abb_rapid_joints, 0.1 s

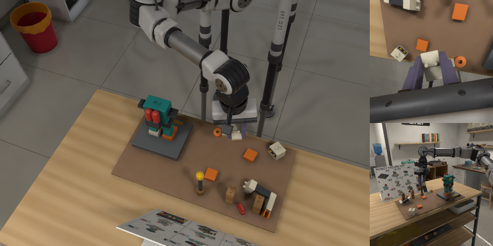R joints 36 106 -84 100 -70 86 44, 721 166 172, 0 13 -99, 36 -93 -12, 27. Torso joints 641. Base. Camera 1264 283 1025, -51 -26 -82, -39 92 -5
MoveAbsJ [35.9,106.3,-84.1,99.8,-69.9,86.3,44.3], vmax, fine, tool0;
g_MoveTo 27.5;
Set_torso [640.7];
Set_base [0.0,0.0,0.0];

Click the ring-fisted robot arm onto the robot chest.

MoveAbsJ [36.9,109.1,-83.5,102.7,-68.7,88.8,60.0], vmax, fine, tool0;
g_MoveTo 0.5;
Set_torso [639.4];
Set_base [0.0,-0.1,0.0];
